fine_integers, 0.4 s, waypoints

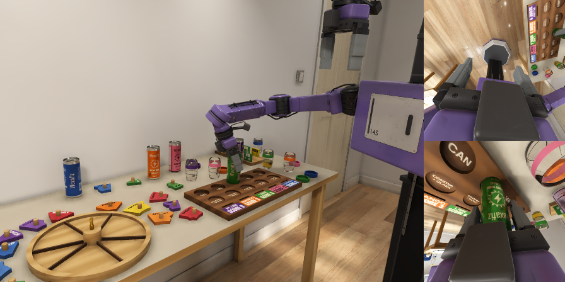R 499 -327 89, -38 -1 -92, 0 -100 1, 68. L 411 102 476, 0 0 -100, 0 -100 0, 94. Base. Camera 872 734 466, -24 -94 -25, -97 24 4
49905,-32709,8907,30692,-87,-6109,6784,41136,10180,47568,31416,22,13,9400,0,0,0

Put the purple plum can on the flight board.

49600,-33436,17137,30726,-426,-6015,6784,41139,10181,47566,31418,26,20,9400,-2,0,-2
